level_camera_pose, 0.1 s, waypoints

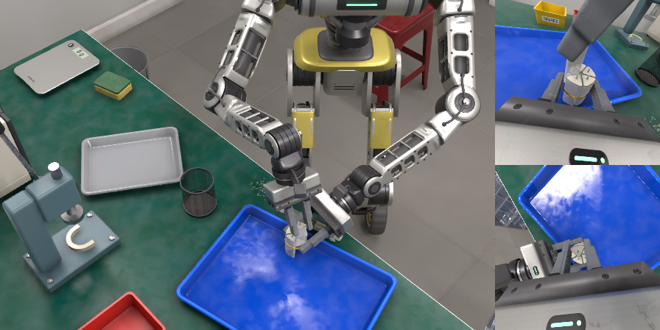R 89 1072 768, 19 91 -38, -89 1 -45, 24. L 83 1141 784, -79 34 -52, -55 0 84, 50. Camera 1936, -2 75 66, 100 3 0
R522768442519591462411501455024 L521785446421534448445500584050

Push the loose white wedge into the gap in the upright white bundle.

R522770442519591463411500454022 L521785446421534448445501584047
